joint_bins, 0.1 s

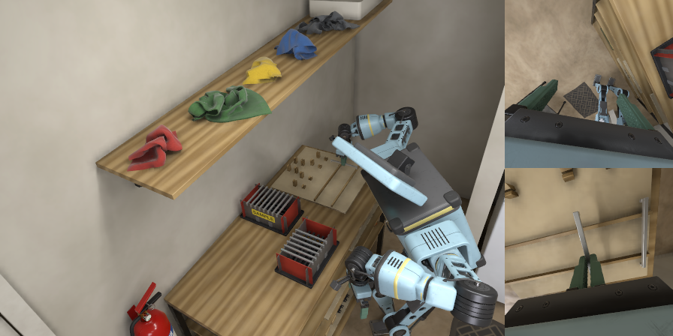R joints 100 136 -92 120 -87 73 25, 124 -619 915, 0 -1 -100, -66 -75 0, 7. L joints 8 122 31 127 121 -81 48, 365 318 1084, 0 0 -100, 0 -100 0, 110. Torso joints 421. Base. Camera 643 1025 2275, 0 -79 -62, -98 11 -14

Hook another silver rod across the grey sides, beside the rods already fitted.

126 123 135 139 128 131 145 0 129 128 128 128 128 128 128 255 128 128 128 128
